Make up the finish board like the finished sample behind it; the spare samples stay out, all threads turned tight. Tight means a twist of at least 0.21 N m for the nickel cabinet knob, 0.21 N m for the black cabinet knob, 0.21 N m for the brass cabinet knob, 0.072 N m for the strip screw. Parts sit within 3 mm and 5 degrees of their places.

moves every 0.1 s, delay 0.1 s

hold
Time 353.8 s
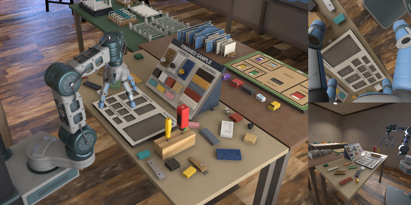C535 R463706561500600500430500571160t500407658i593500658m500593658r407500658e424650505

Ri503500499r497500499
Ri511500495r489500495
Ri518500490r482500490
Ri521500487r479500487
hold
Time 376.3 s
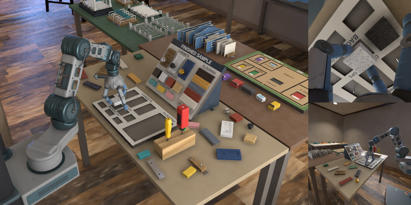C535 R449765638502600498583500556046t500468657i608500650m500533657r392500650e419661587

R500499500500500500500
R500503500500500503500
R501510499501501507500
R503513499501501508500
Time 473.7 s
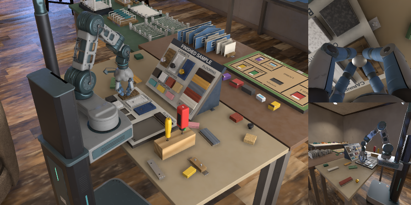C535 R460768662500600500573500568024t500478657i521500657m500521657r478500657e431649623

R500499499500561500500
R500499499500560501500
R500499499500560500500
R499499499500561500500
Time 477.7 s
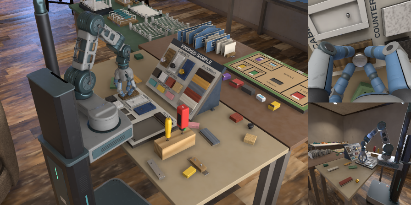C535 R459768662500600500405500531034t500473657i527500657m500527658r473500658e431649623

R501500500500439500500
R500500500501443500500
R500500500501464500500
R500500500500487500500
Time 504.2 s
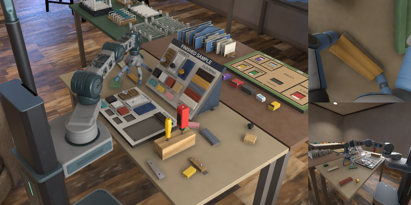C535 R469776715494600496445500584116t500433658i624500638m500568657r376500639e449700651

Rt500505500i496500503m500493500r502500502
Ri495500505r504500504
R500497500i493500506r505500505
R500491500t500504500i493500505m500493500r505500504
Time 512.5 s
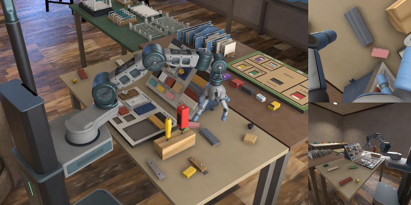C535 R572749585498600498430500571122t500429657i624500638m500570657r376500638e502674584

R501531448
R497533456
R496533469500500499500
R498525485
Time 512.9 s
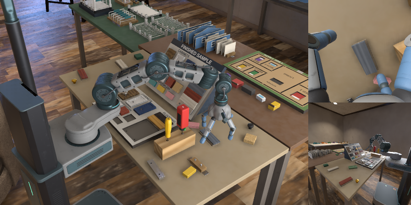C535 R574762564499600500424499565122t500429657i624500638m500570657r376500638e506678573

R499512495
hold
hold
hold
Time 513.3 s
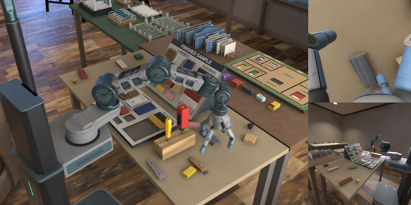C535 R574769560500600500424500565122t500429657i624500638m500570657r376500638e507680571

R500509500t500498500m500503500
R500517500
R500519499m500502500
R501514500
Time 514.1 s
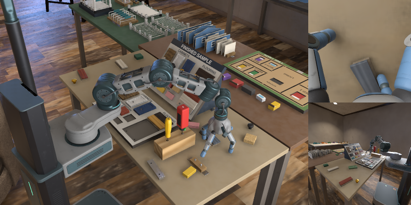C535 R576776561500600500424500565126t500427657i624500638m500573657r376500638e510685571

R516500508
R516500509
R516500508
R515499507
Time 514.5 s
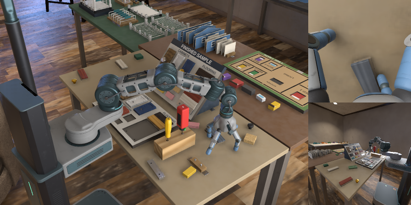C535 R583776565500600500424500565126t500427657i624500638m500573657r376500638e515690571

R508497504
R501493501
R497486504500503499500
R495482511500507500500
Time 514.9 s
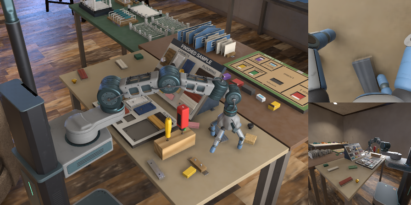C535 R587775567500600500424500565126t500427657i624500638m500573657r376500638e517692571

R492485522500516500500
R488492530500523500500
R487497532500523500500
R490499527500517500500
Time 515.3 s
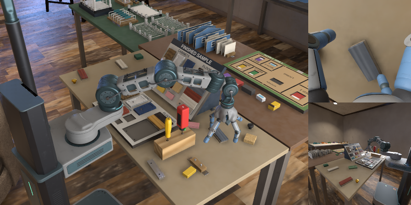C535 R584769575500600500440500580126t500427657i624500638m500573657r376500638e513687576

R494500515500510500500
R498500504e498503504
hold
hold
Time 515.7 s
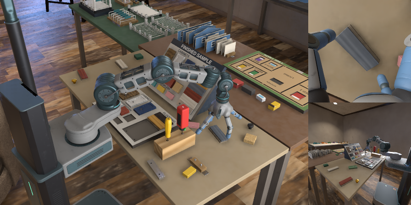C535 R581769583501600500454501589126t500427657i624500638m500573657r376500638e510686581

R499506499501504501500
R499512497501508501500
R499514497500507500500
R499513499500504500500
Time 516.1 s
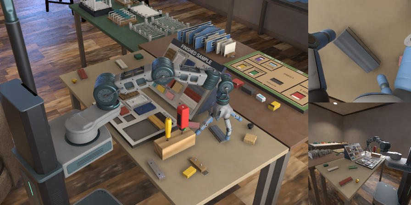C535 R580771582500600500460499591126t500427657i624500638m500573657r376500638e511688580

R499510501
R500507500
R500503500
R500501500
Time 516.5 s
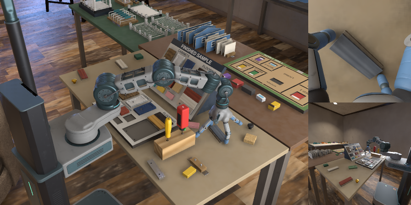C535 R580776582500600501463499593126t500427657i624500638m500573657r376500638e511690580

hold
hold
Rt500506500m500493500
Rt500502500m500497500
Rt500505501i497500502m500493501r502500502
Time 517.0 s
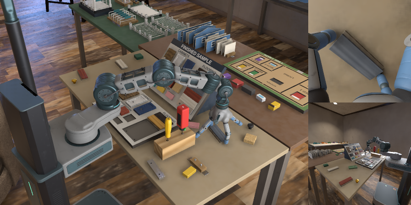C535 R580776582500600500463499593121t500430657i624500638m500570657r376500638e512690580

Rt500505500i500500499m500494500r500500499
Ri501500499
Rt500500499i502500499m500499500r499500499
Rt500502500i499500502m500494500r502500502
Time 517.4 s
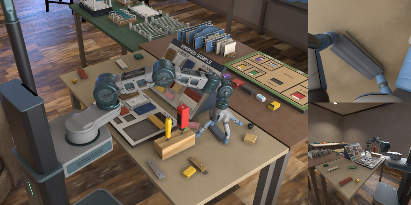C535 R580776582500600500463499593115t500433657i624500638m500567657r376500638e512690580

Ri493500506r505500504
R500499500t500505500m500492500r506500505
R500495500i494500505r506500505
R499488500i493500505r507500505
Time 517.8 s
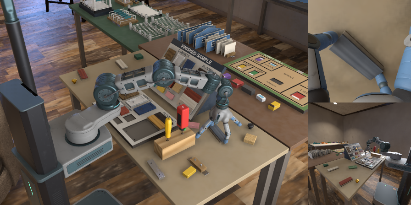C535 R580776582500600500463499593114t500433657i618500643m500566657r381500642e512690580

R495476503i493500505r507500505
R489466508r506500504
R477466516i496500503r505500503
R467473523
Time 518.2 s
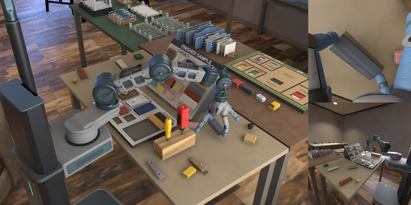C535 R577765584500600501463499593114t500433657i612500648m500566657r388500647e508684582

R461479527e463477521
R459483528e463478520
R458486527e461478518
R457489524
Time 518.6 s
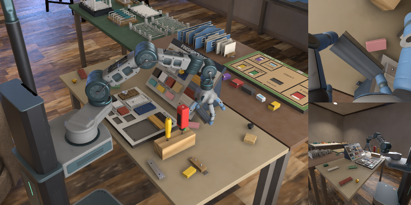C535 R560756595500600501463499593114t500433657i610500649m500566657r391500649e493673589

R453494515
R450500505
R449503499
R449504497
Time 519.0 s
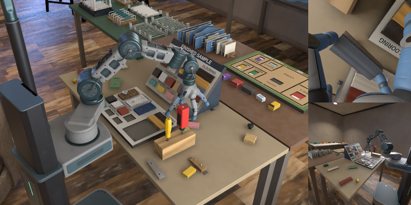C535 R540755600500600501463499593114t500433657i610500649m500566657r391500649e476663594

R453505496499494501500
R456505495499487501500
R459507495500485501500
R459508494500486501500
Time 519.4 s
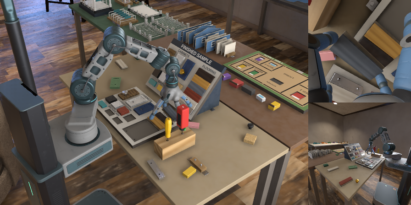C535 R520757598500600500452500588114t500433657i610500649m500566657r391500649e460656593

R456510493500491501500
R454512492
R459515493
R469516494
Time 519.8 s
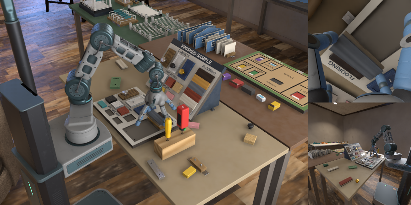C535 R501762595500600501443499582114t500433657i610500649m500566657r391500649e447652592

R484510497
R495503499
R500500500
hold
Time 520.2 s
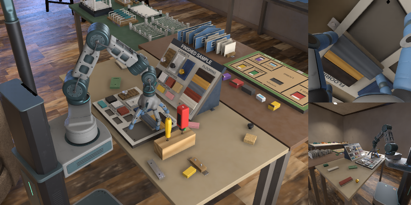C535 R495766594499600501443499582114t500433657i610500649m500566657r391500649e443651591

R500501500499500500500
R500507500498500499500
R500513501497500498500e501507503
R500513501498500498500
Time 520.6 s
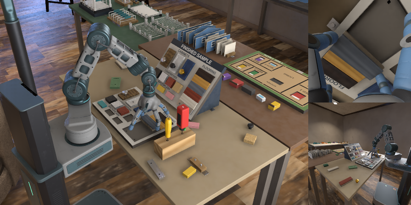C535 R495768594500600499443501582114t500433657i610500649m500566657r391500649e444651591

R500509501
R500505501
R499502502
R499501501501500500500
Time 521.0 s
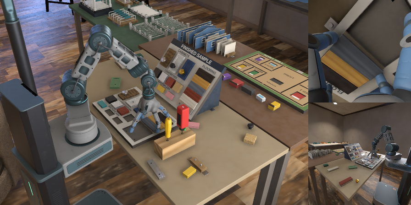C535 R495771595501600498443503582114t500433657i610500649m500566657r391500649e445653592

R500502500502500501500
R502501500
R502501500
hold
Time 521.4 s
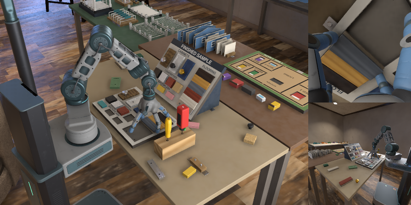C535 R495772595500600500443500582114t500433657i610500649m500566657r391500649e446654592

R501500500500500500500
hold
hold
R500500500t500503500i499500500m500495500
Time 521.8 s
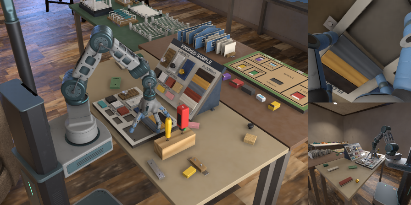C535 R495772595500600500443500582114t500433657i610500649m500566657r391500649e446654592

Rt500501500i499500500m500498500
Rt500499500i501500500m500501500
Rt500497500i501500500m500503500
Rt500496500m500504500
hold
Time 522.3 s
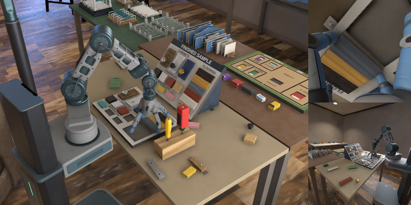C535 R495772595500600500443500582117t500432657i610500649m500568657r391500649e446654592

hold
Ri506500495r493500496
Ri508500494r492500494
Rt500501500i509500493r491500493
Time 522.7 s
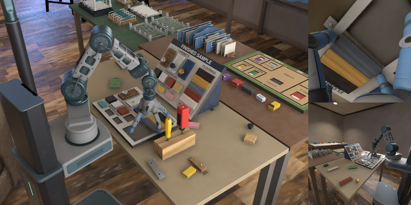C535 R495772595500600500443500582123t500429657i613500648m500570657r387500647e446654592

R500498500
R500491500r496500497
R500482500i503500497r496500497
R500466500i504500497
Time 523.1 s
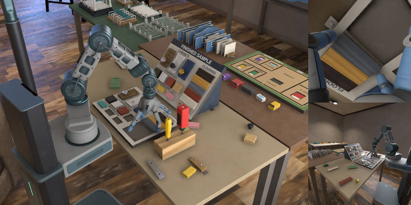C535 R495769595500600500443500582122t500429657i620500642m500570657r380500642e445653592

R500451500r497500497
R500441499i503500498
R501438498r498500498
R503439493500501501500
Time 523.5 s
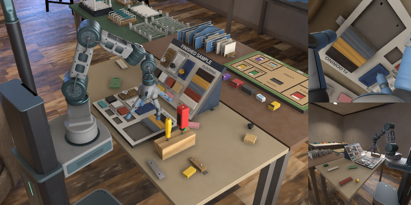C535 R495748595501600500443501582122t500429657i623500639m500571657r377500639e434647591

R505441486500502501500
R509453470500503501500
R515467456500503501500
R526483449500503501500
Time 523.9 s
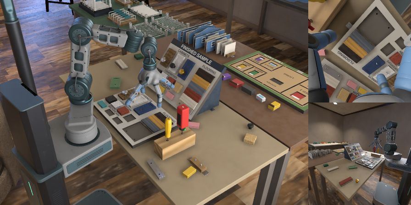C535 R498726586501600500446501584122t500429657i624500638m500571657r376500638e427644590

R535494450500503501500
R546500461500504501500
R555501473500504500500
R560501484500504499500e557516486
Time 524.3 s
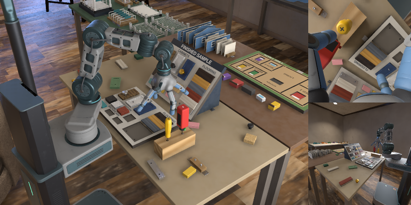C535 R515723567499600500450499587122t500429657i624500638m500571657r376500638e443646586

R562501491500504499500e557521488
R563501495500504499500
R564502496500503499500
R563508496500503499500
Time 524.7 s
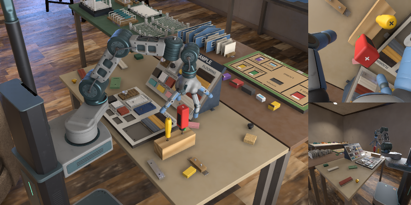C535 R541723564499600500455500589122t500429657i624500638m500571657r376500638e468654580

R560516497500503499500
R549531498500503498500
R537546498
R522556499500502499500
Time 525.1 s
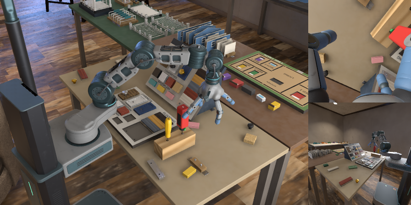C535 R564732562499600500458500591122t500429657i624500638m500571657r376500638e492665575

R510560501e511523500
R502554501e505519501
R500542502e501515502
R499524501
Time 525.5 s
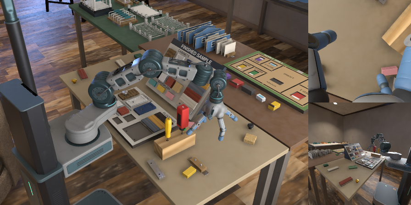C535 R568755562499600500460500591122t500429657i624500638m500571657r376500638e499674574

hold
R500500501500500499500
hold
R500500500 B501500499
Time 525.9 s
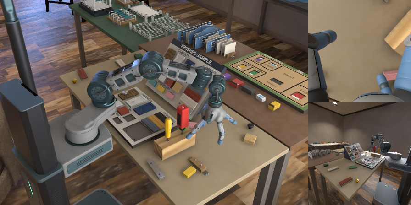C535 R568759562500600500460500591122t500429657i624500638m500571657r376500638e499677574

B509500499
B523500498
B538500497
B548500496
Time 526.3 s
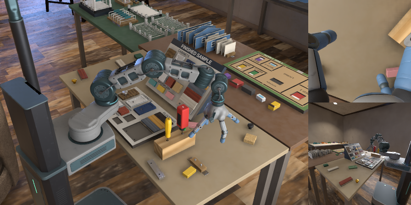C535 R573759566500600500460500592122t500429657i624500638m500571657r376500638e502676577

B552500496
B550500496
B542500497
B530500498
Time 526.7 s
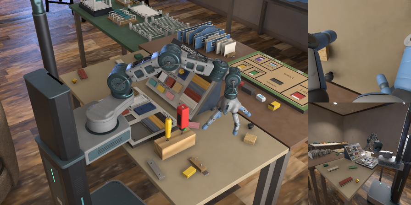C535 R590760579500600500461500592122t500429657i624500638m500571657r376500638e519676591

B514500499
hold
hold
hold
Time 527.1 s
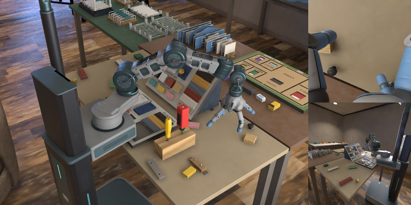C535 R594759582500600500461500592122t500429657i624500638m500571657r376500638e525676596

hold
hold
hold
hold
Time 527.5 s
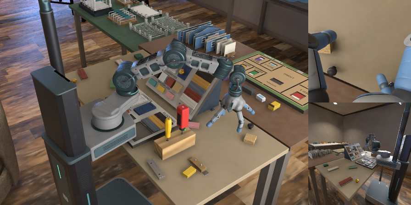C535 R594759582500600500461500592122t500429657i624500638m500571657r376500638e525676596

R511503494500510501500t500505500m500495500
R523505488500521502500t500513500m500487500
R530508484500530502500t500513500
R530508484500536502500t500513500m500487500
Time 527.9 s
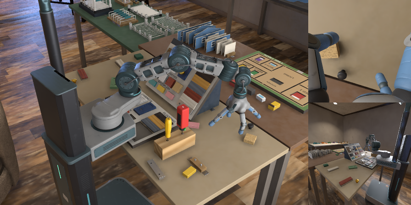C535 R600761579498600500481500598107t500438657i624500638m500564657r376500638e530680594

R529508484500538503500t500513500m500488500
R530509484500537503500t500512500m500488500
R527512485501531502500t500512500m500488500
R522513488501522501500t500510500m500488500
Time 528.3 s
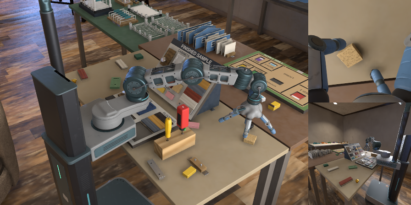C535 R613765573494600501534501594078t500453657i624500638m500550657r376500638e544691584

R513509493501511500500t500504500m500495500
R505504498501504499500t500503500m500495500
hold
Rt500505499i498500501m500492498r502500502
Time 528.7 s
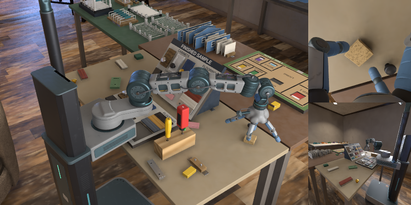C535 R617768570494600503549500587062t500460657i624500638m500541657r376500638e550697576

R500501500t500501500i500500499m500497500r500500501
R500506500500499500500t500499500i501500499m500501500
R500512501t500498501m500502501r499500499
R500515500
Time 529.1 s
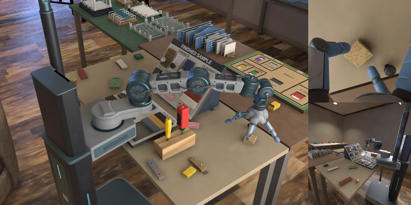C535 R617769570494600503548500588058t500461657i624500638m500538657r376500638e550697576

R500514500
R500510500
R500507499
R500504499
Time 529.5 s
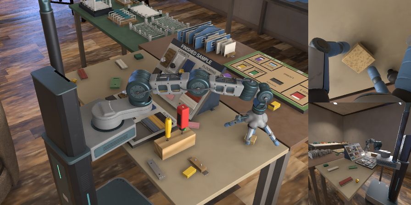C535 R617775570494600503548500588059t500461658i624500638m500539657r376500638e550700576

hold
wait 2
Rt500511500m500489500
Rt500503499i498500502m500496499r501500501
Rt500504500i499500500m500496500r501500500
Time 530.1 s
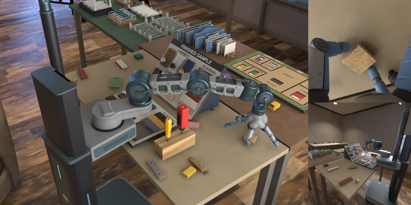C535 R617775570494600503548500588056t500463658i624500638m500538657r376500638e550701576

Rt500501500m500499500
Rt500505499i498500502m500494499r502500502
Rt500506498i496500503m500493498r504500504
Ri496500504r505500504
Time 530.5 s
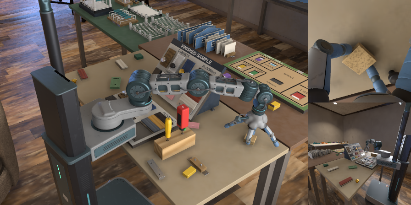C535 R617775570494600503548500588048t500467658i623500638m500534657r377500639e550701576

Rt500504499i493500505r507500506
R500498500i493500505r507500505
R500494500i493500505r507500505
R500485500i495500504r506500504
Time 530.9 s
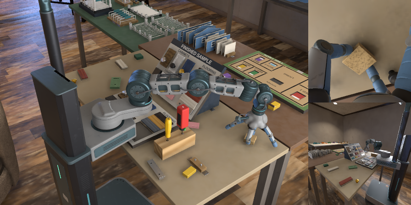C535 R617775570494600503548500588046t500468657i616500644m500533657r383500645e550701576

R499474500i496500503r507500504
R500468500i496500503
R499467501i495500503r504500503
R500475500
